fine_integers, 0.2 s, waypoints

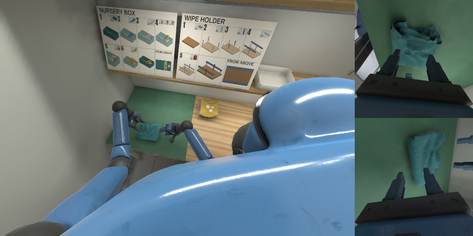R 436 -74 61, 41 57 -71, 41 58 70, 45. L 528 61 98, -16 -23 -96, 81 -58 0, 62. Base. Camera 91 -27 856, 45 -20 -87, -41 -91 0
43592,-7430,6053,8174,25762,10563,4504,52821,6142,9820,26590,13625,-3754,6191,0,0,0

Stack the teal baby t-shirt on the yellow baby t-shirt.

43578,-7430,6022,8310,25712,10596,4504,52830,6144,9822,26587,13627,-3751,6191,2,4,-1
